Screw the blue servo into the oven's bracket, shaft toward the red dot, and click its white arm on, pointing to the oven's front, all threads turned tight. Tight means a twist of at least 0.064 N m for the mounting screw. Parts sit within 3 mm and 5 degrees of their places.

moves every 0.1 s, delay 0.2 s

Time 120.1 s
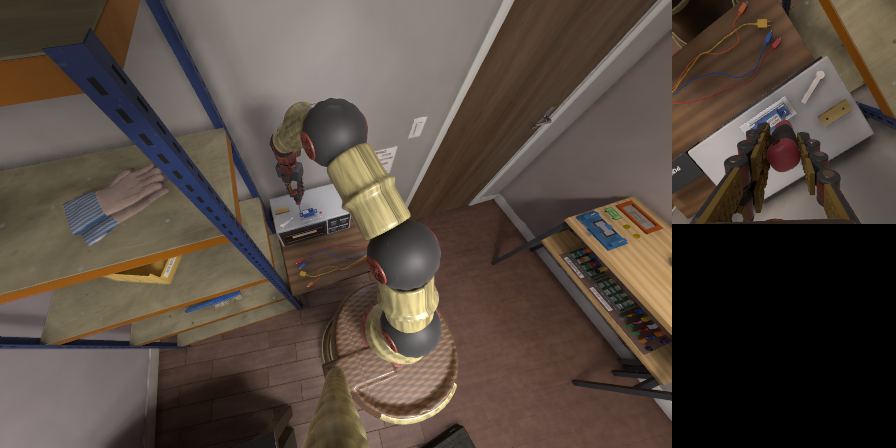C561 R456697397500600500403500523029e501562327

hold
R502499500
R502500500501500500500
R502503500
R502504499500501500500
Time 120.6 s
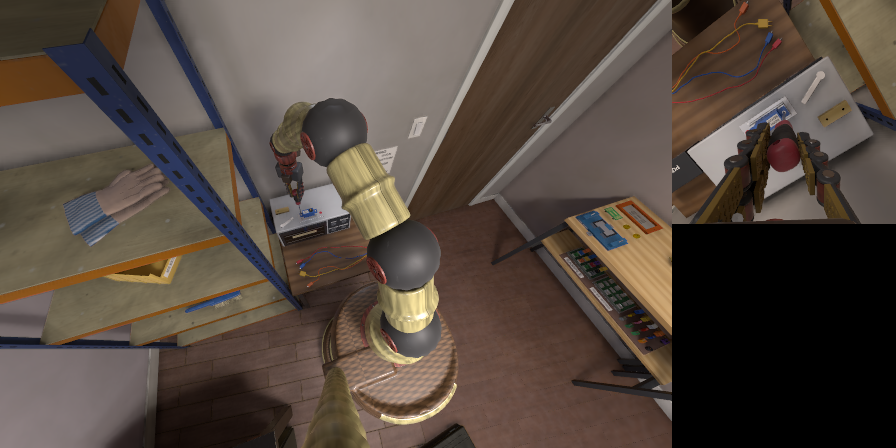C561 R456697397500600500403500523029e501563327

R502503499500511501500
R502502499500523500500
R501502499500538500500
R501502499500549500500
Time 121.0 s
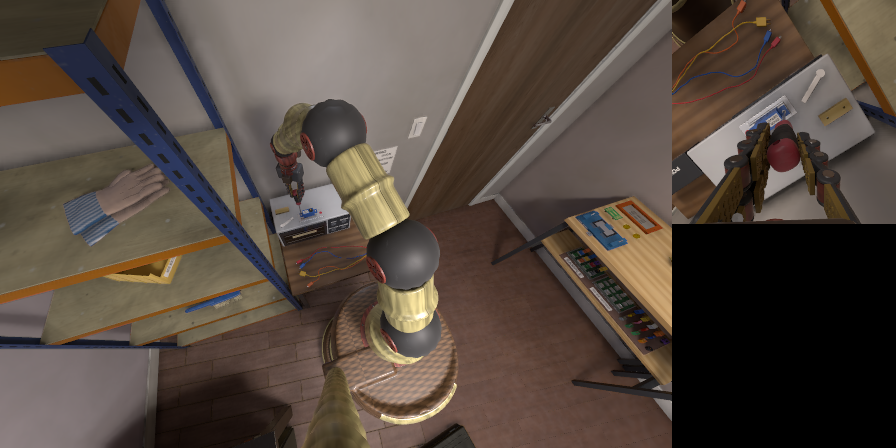C561 R456698398499600500405499532029e500563328

R501502498500555500500
R501502498501556500500
R501502498501556501500
R501502499500557501500
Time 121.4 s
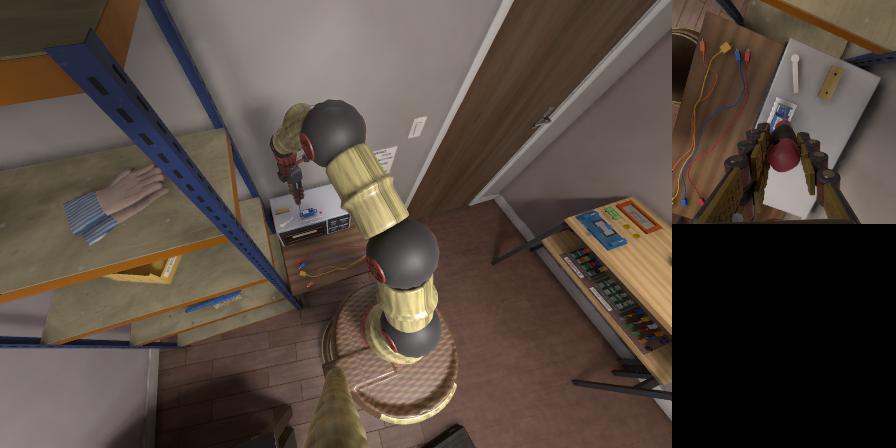C561 R455698398500600500447500585029e500563328

R501502500500557501500
R501502499500557501500
R502502499501558501500
R502502499501556501500
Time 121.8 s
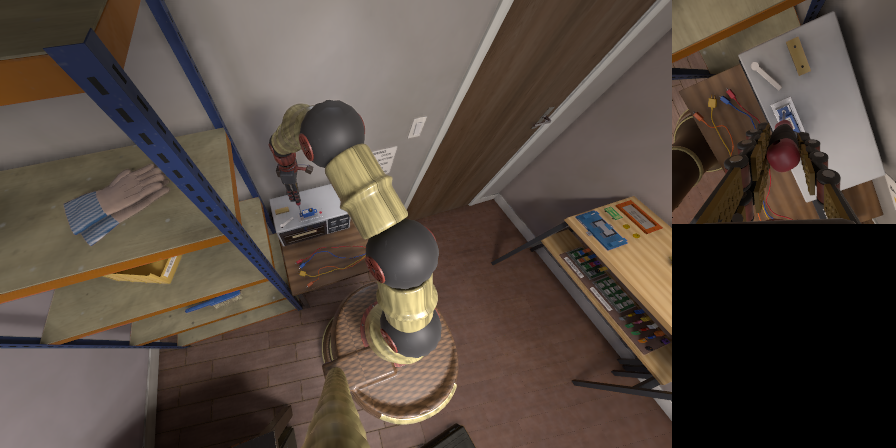C561 R455698398501600500523500597029e500564328

R502502499501545501500
R502502499500532501500
R502502499500518501500
hold
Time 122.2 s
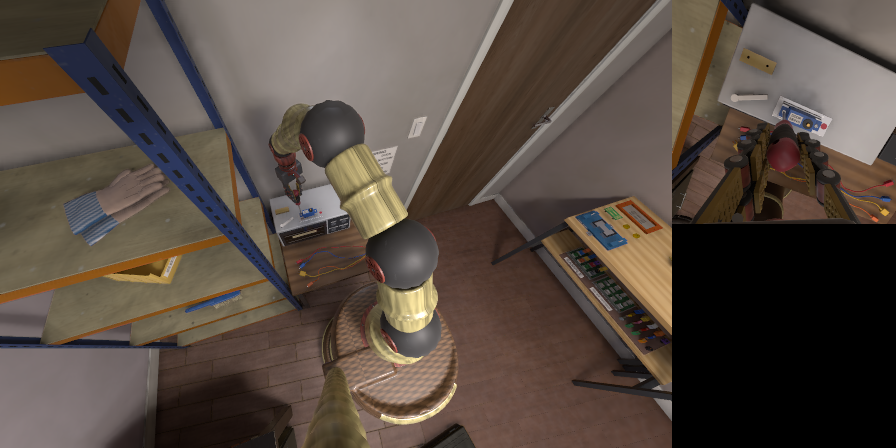C561 R455698398500600500578499563029e500564328

R502502498501505500500
hold
hold
hold
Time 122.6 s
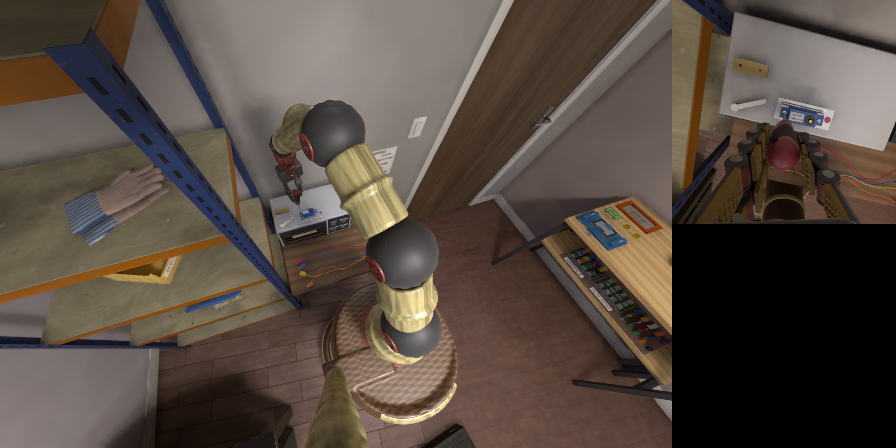C561 R455698398500600501583500556029e500564328

hold
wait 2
R502494499
R504486498501504501500
R514477496506507504500
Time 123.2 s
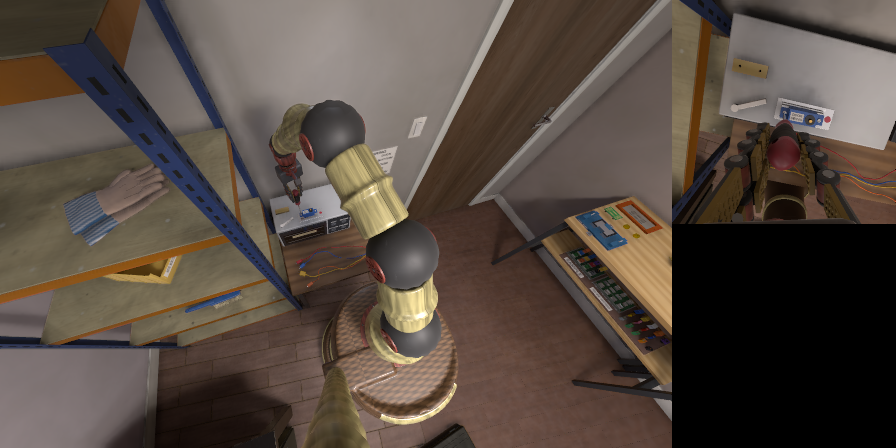C561 R455698398500600501583500556029e500563327

R525471493513510508500
R536472491520512512500
R541475491525513513500
R537463493524512511500
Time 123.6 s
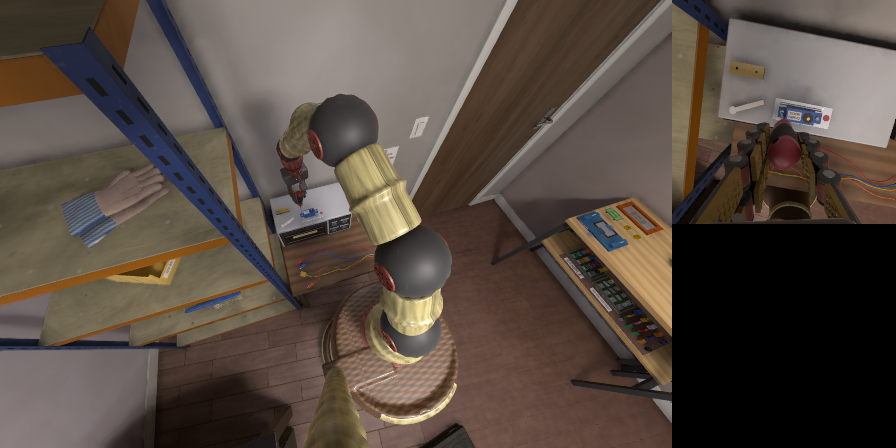C561 R464698392492599510587502549030e513554315

R528472492517509507500
R516502493511505504500
R509529503509505504500
R512527505511505505500
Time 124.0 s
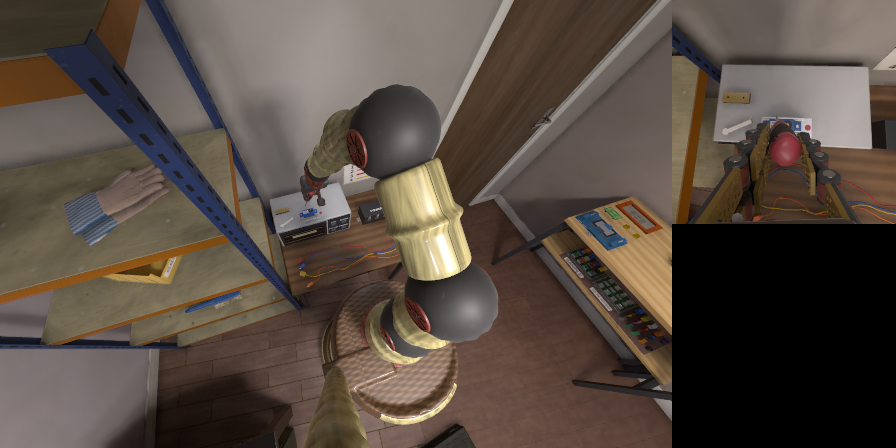C561 R473689393479590539592505538030e517547308

R525523498516507509500
R534519491522510512500
R536529489524510515500
R532536495525510515500
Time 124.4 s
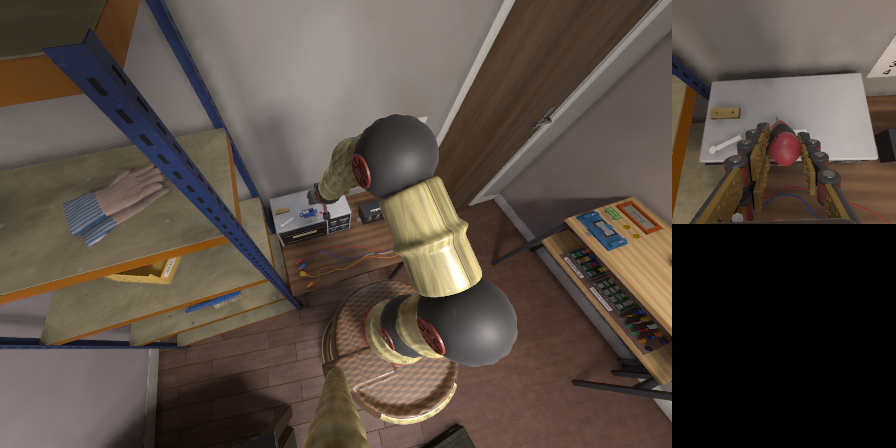C561 R481700391474578556595509531030e523557303

R527542501524509514500
R525544504523508513500
R523543505522507513500
R522541504521506511500
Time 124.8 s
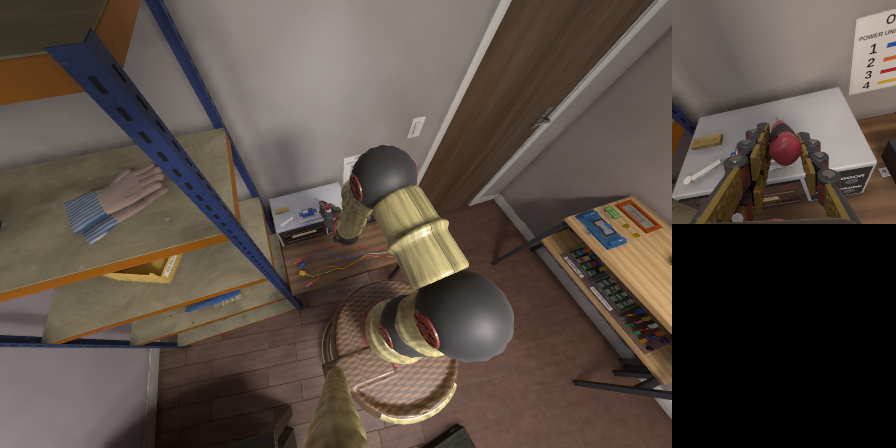C561 R492718392469544584595522524030e520585319

R520538504519505508500e492588554
R517534505517504505500
R514535507515504504500
R513537504513503503500
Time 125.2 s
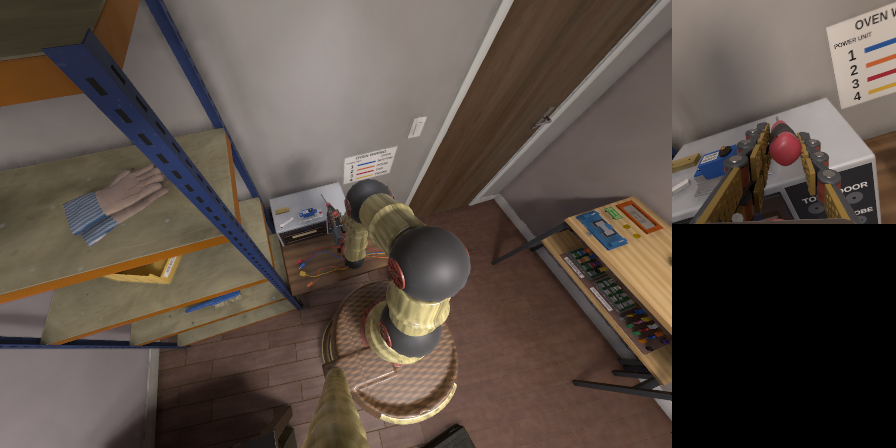C561 R498731394469520593593528525030e518616332

R509527501508502502500
R505515500503501500500
R503506499e504508496
hold
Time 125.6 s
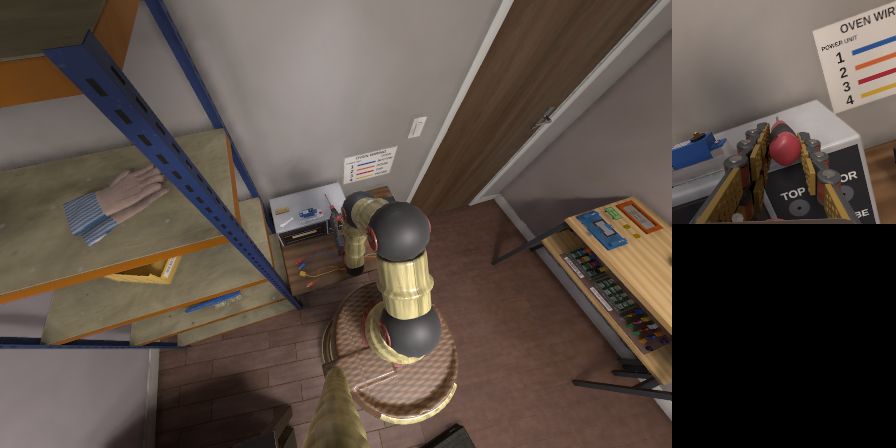C561 R501744395472505596592528526030e519637335

hold
hold
R502501499499500500526
hold
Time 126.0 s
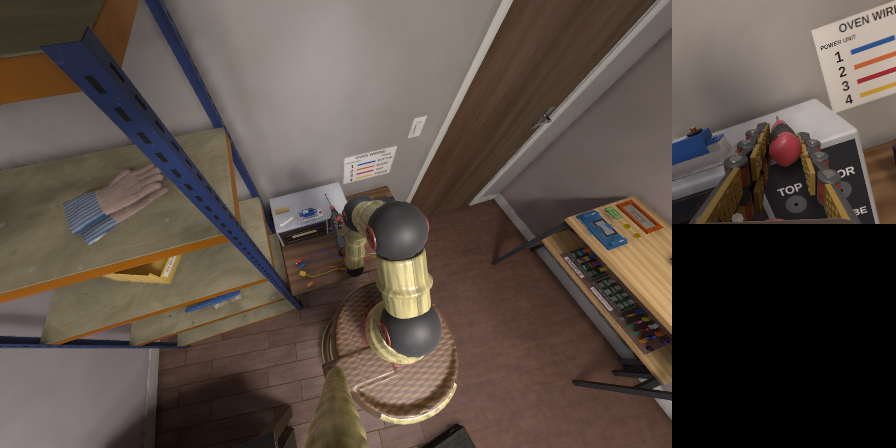C561 R501744396471504596592528526030e519638335

hold
R502501499498500499500
hold
R502498500
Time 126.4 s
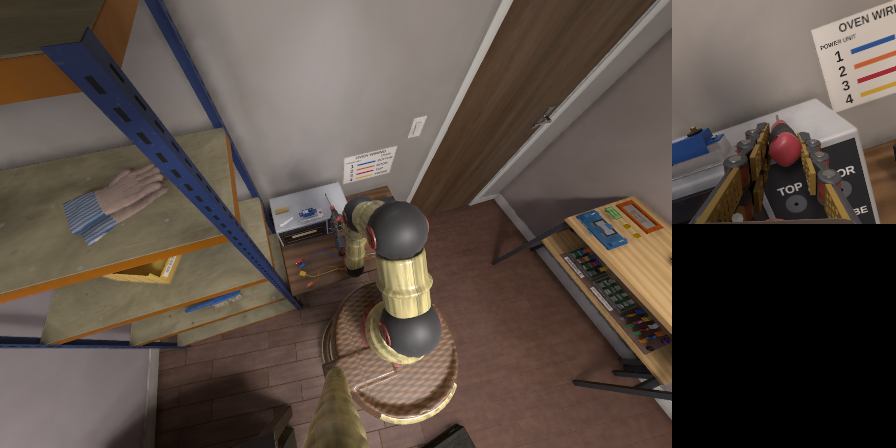C561 R501745395471504596592528527035e519638335

hold
hold
hold
hold
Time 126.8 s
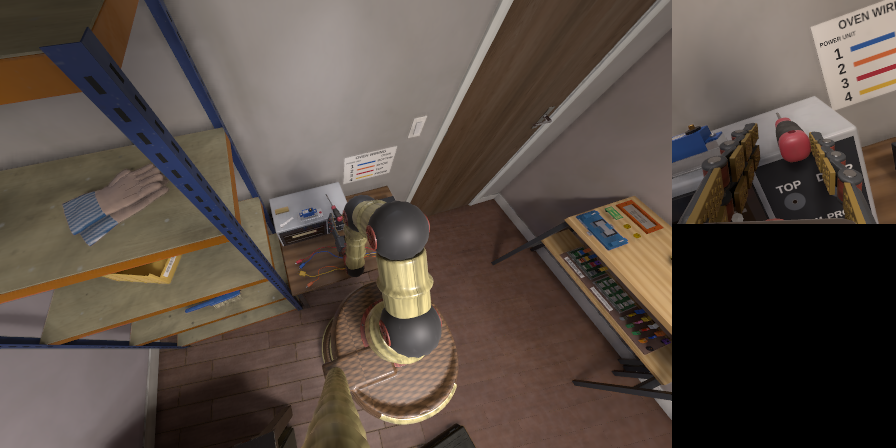C561 R501745395471505596592528526056e520637335

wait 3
R503498493
R505498484
R510496470497500499500
R512492461492500498500
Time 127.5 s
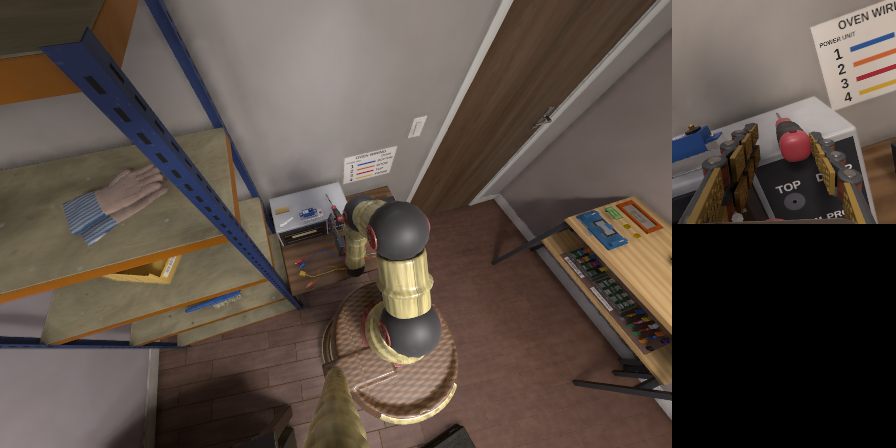C561 R502745393471505596592528526056e520637334

R510487468486500496500
R506483482481500494500
R503479494476500493500
R501478501473500492500
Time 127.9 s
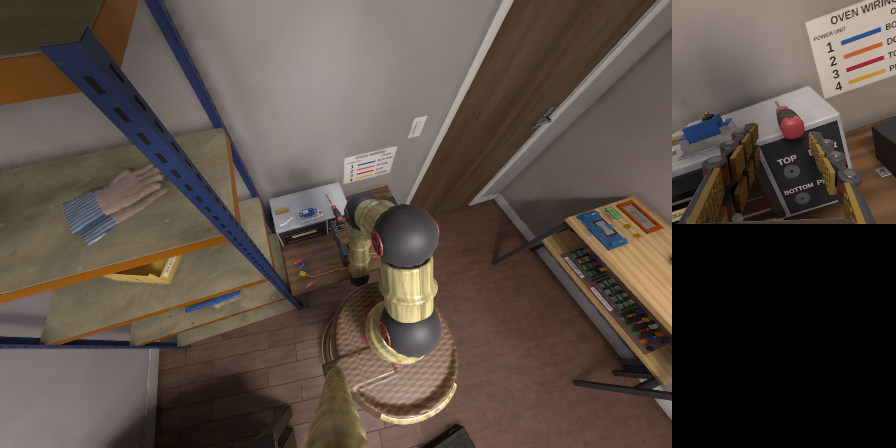C561 R506741381472521594594527522056e520620332

R499477506472500492500
R498477509471500492500
R498477512471500492500
R497477514471499491500
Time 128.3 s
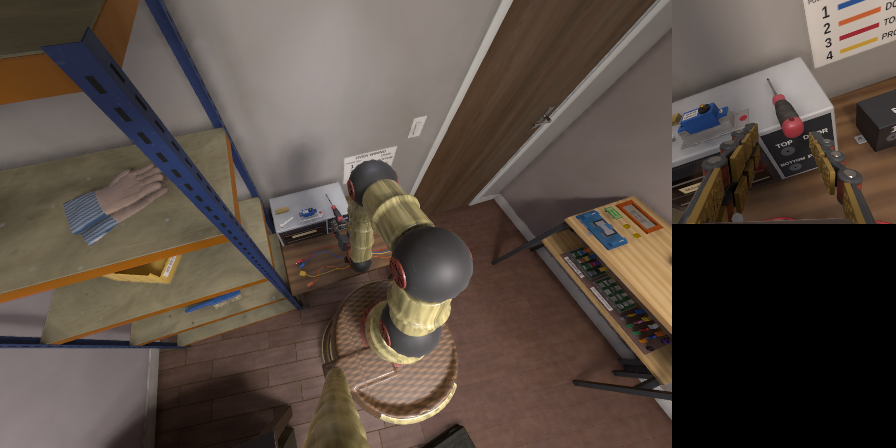C561 R505733381476557578597523513056e522585328

R497481515471497489500
R496485518471495488500
R496491521472491487500
R494496525472488488500
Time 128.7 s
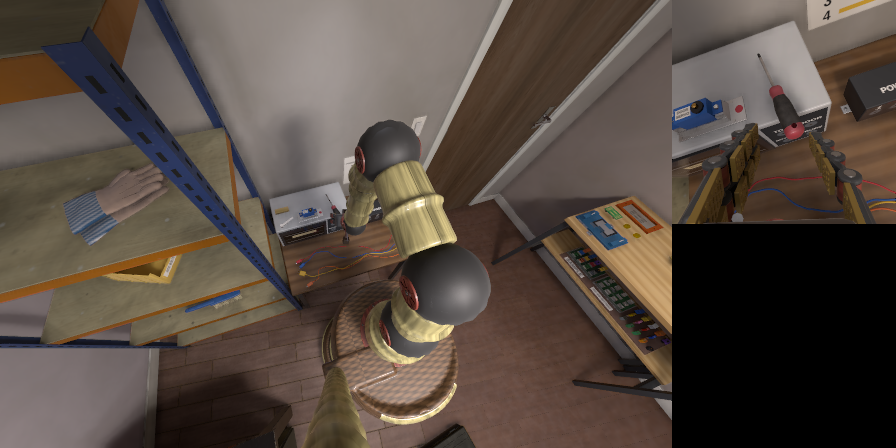C561 R504726387486587548599512508056e523565325

R494502525474487489500
R494507524477487492500
R496511519484491495500
R498513512492496498500
